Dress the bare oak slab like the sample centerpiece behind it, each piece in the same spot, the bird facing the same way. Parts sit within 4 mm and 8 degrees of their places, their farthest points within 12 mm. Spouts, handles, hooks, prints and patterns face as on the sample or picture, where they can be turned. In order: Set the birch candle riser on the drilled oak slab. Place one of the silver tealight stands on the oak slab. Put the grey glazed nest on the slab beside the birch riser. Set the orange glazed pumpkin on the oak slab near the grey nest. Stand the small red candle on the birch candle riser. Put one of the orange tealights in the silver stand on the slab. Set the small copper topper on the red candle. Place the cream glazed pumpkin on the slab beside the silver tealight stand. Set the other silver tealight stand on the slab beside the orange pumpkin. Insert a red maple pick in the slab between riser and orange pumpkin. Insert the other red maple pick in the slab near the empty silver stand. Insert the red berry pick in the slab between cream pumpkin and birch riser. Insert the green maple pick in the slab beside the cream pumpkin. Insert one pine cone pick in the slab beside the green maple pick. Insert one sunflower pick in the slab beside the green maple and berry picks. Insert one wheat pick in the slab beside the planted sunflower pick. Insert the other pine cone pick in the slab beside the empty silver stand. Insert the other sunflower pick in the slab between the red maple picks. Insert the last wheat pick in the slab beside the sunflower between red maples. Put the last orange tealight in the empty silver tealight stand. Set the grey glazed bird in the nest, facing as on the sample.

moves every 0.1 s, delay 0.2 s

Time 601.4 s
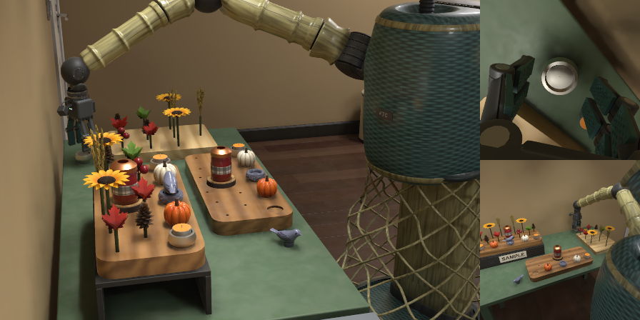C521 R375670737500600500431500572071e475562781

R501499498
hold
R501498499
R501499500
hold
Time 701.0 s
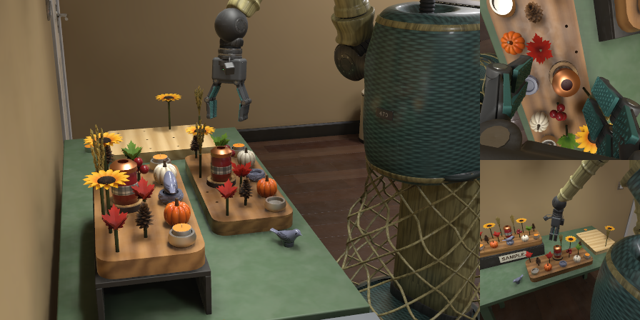C521 R491623669495598483404500528077e557484741

R482490549500500500504e500497536
R482492546500500500500e512496510
R483495542500500501500e523495481
R484496541500500501500e520497475
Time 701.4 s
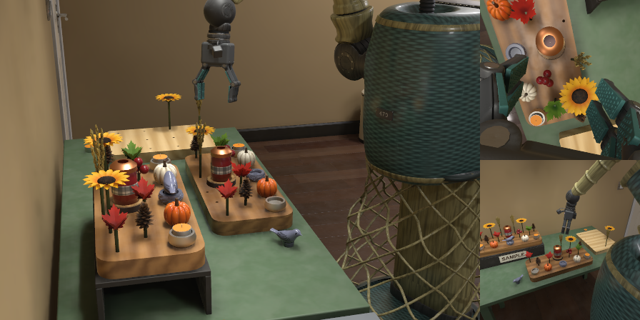C521 R482618691495598481404501528085e559483755

R482497545500501501500e510499485
R479499551500501501508e501500498
R479500553500500500500e495501507
R481500551500500500500e491501511
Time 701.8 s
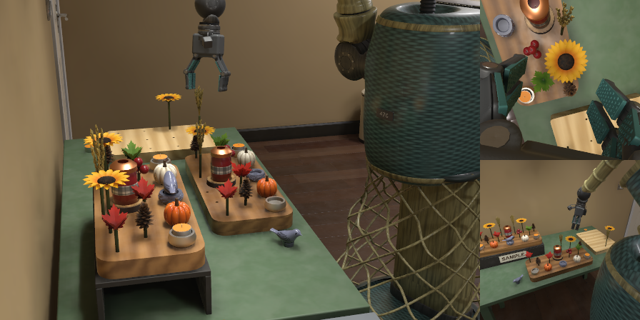C521 R474617710494598480404500529088e563482750

R481499550500500501500e490502513
R480500549500500501507e488502515
R479500551500500501500e487504517
R480500552500500501500e486504519
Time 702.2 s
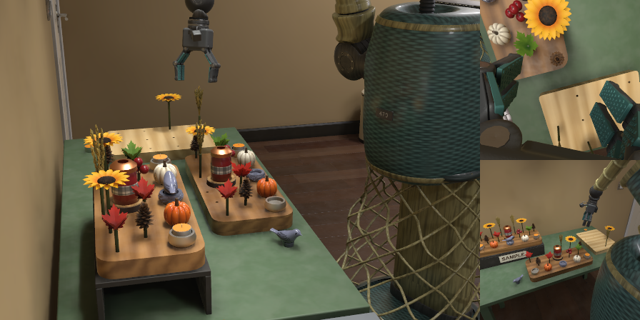C521 R465617733494597478404500528096e558482758

R480500551500500501500e485505518
R480501550500500500508e482506505
R480503550500501500500e478508491
R480506549500501501505e474510485
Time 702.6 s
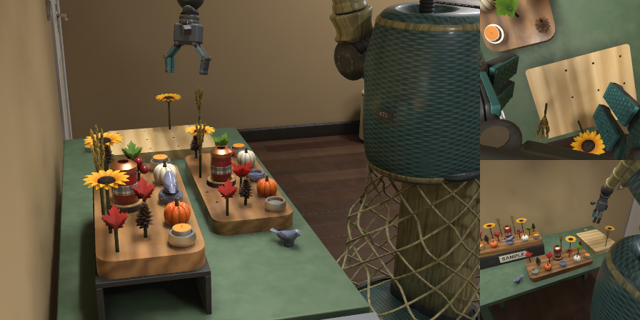C521 R456617755493597476404500528102e551485765

R481510549500500501500e468513485
R482516547e462517486
R482525544499500501500e460520498
R484532539e463520517
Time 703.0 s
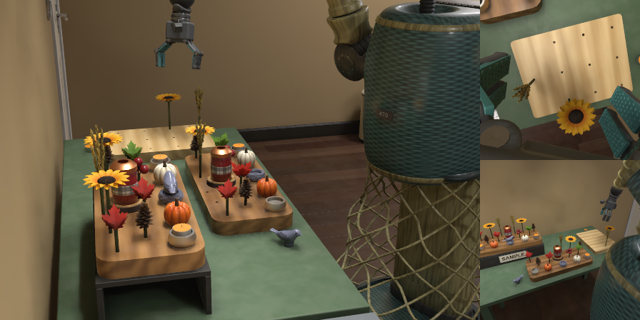C521 R448620777493597475404500528112e538490760

R487538536e467520530
R491537526e473519529
R494531513500500501500e480515520
R496518503
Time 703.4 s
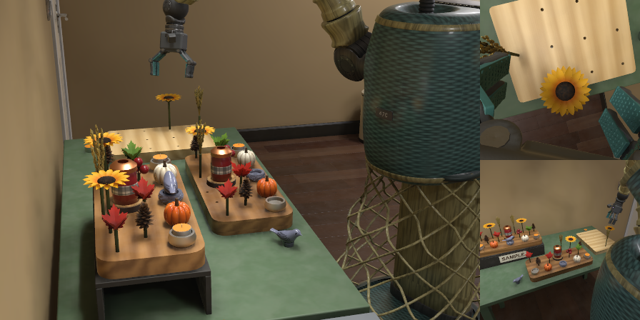C521 R441635794493596474404500528112e523499771

R499507500
hold
R501499499
hold
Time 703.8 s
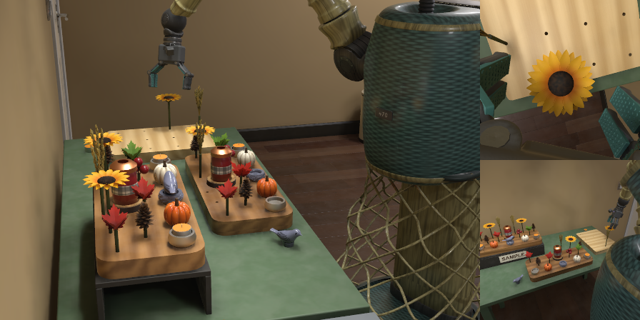C521 R439642796492596473404500528112e520501774

hold
R499508501
R498517502
R498521500
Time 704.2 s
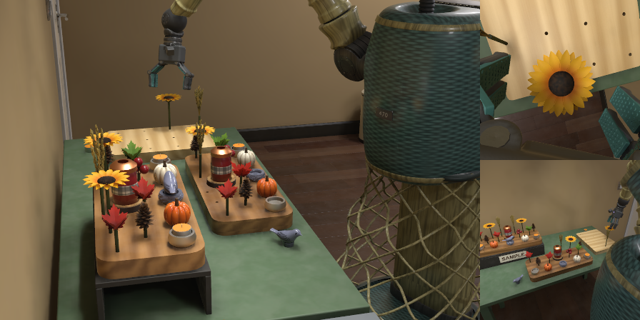C521 R439643796492596474404499528112e519502774

R498518497
R500511496
R501505497500500500500
hold
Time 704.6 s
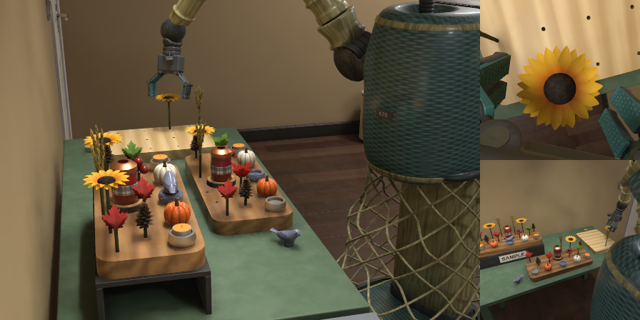C521 R438651796492596473404500528112e515506777

hold
R500499499500500500460
R500499499500500500460
R501499500500500500460
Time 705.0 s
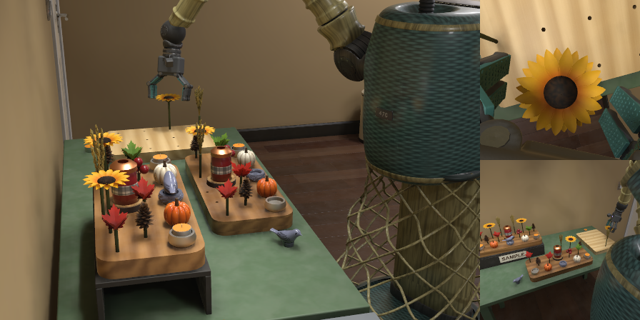C521 R438652795492596473404500528111e515506777

R501500500500500500460
R501500500500500500490e499501496
R500500500500500500490
R500500499500500500490
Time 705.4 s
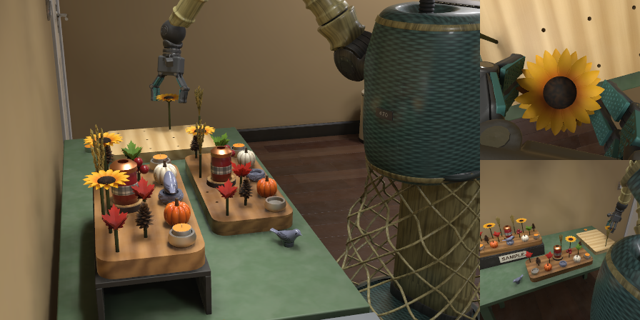C521 R438652795492596473404500528089e515506777

hold
hold
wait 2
R501490500
R500479499
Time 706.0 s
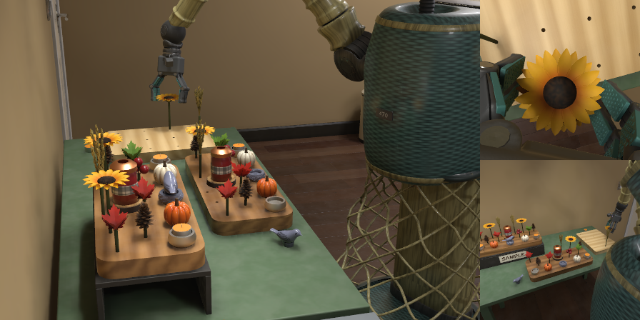C521 R438652795492596473404500528089e515506776

R499471493
R497471485
R491477470e507492471
R487485457
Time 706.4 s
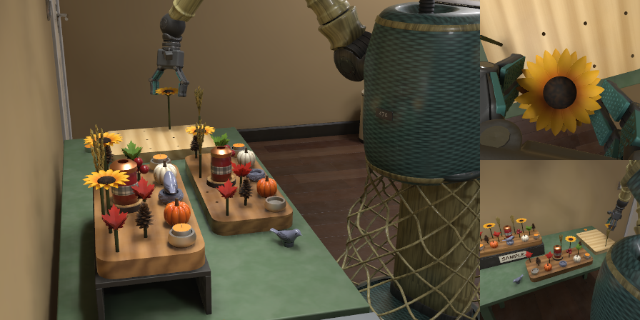C521 R438643793492596473404500528089e520501772

R485489450
R485489450e501500467
R486489450
R486490449
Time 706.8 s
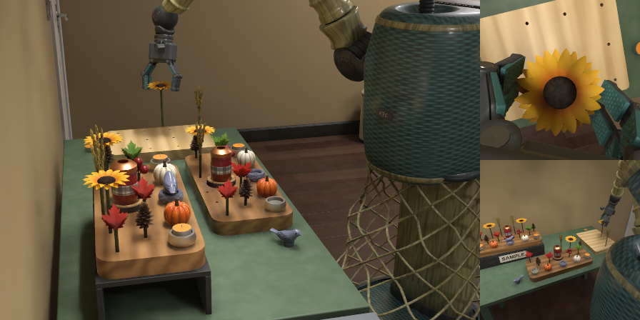C521 R432636775492596474404500528089e521500756

R488490448e504502467
R491491448
R495491446
R498492448
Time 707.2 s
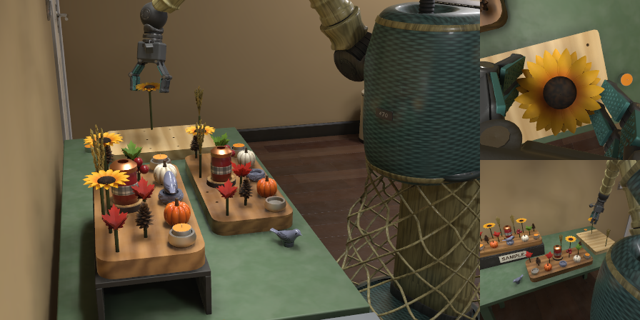C521 R427632752492596474404500528089e522501741

R501494449e509501467
R503496448
R507497446500500500500
R510498448e515502470
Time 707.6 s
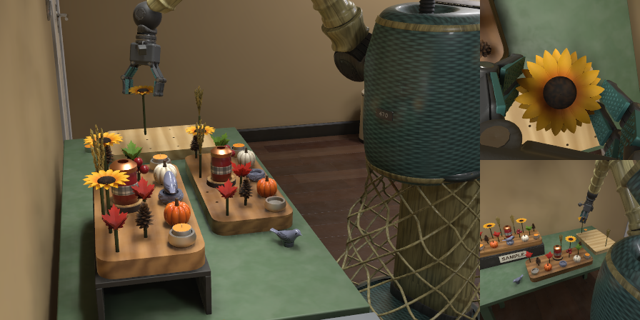C521 R426629729492596474404500528089e527502727

R513498449e517502470
R515499448e518502472
R517499449e519502472
R519500451e520502473
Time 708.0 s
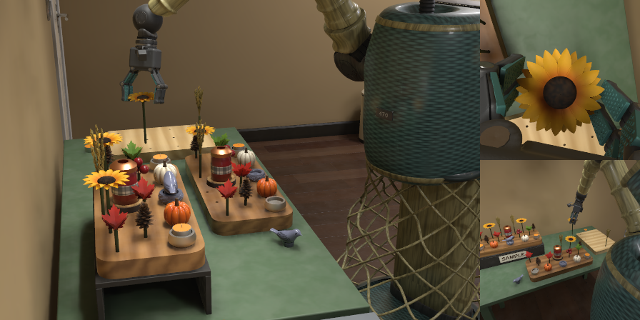C521 R431628706492596474404500528089e534503714

R521501451e521501474
R524501452e523502475
R527501454e525501477
R530502456
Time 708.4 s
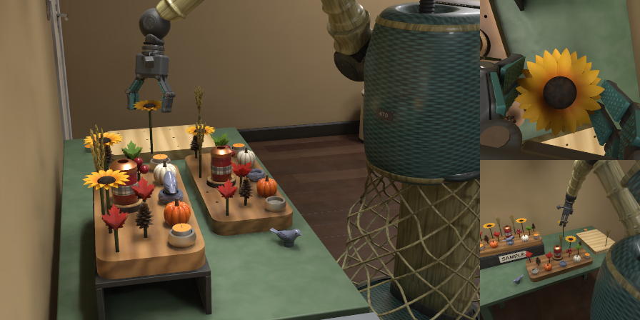C521 R440628684492596474404500529089e544504701

R532502458e521494493
R534503460e517490504
R536503463e516490507
R538503464e515490508
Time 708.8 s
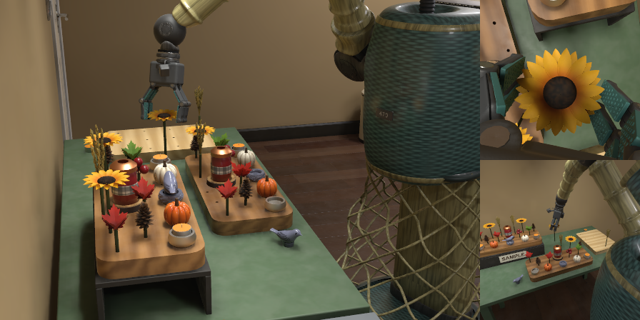C521 R453630665492596474404500529089e554502697

R540504464e513490508
R540504465e514492506
R540505466e510493507
R538505468e505494509
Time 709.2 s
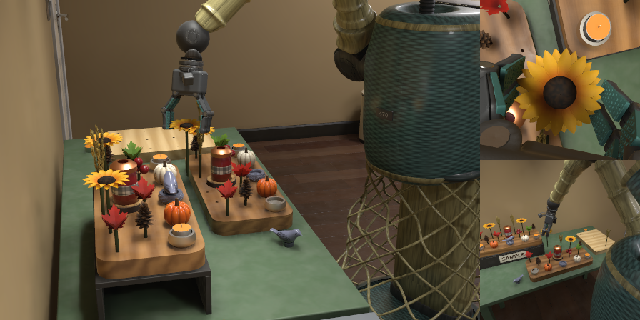C521 R471631649492596474404500529089e561499699

R527508477e500497504
R516511486
R507508494
R502503499
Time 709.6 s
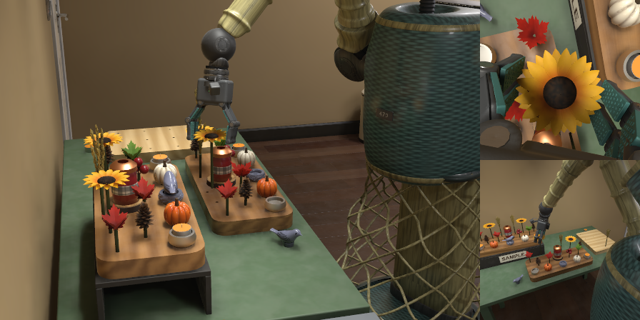C521 R485634637492596474404500528089e563498699

hold
hold
R500506501
R500512502
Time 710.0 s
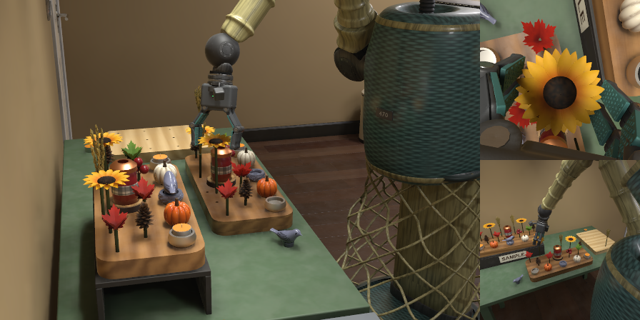C521 R486636636492596474404500528089e562498699

R500514503
R500513502
R501510500
R501508499
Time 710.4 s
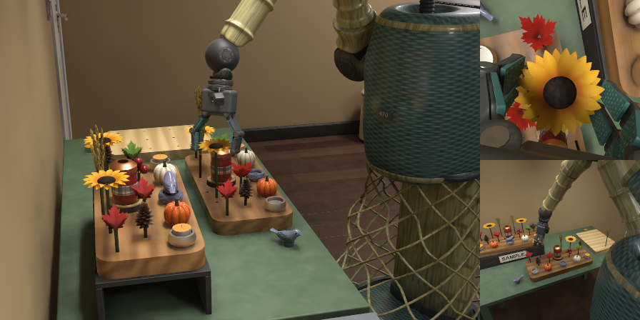C521 R486641637493596474404500528089e558499699

R500506499
R500504500
hold
hold
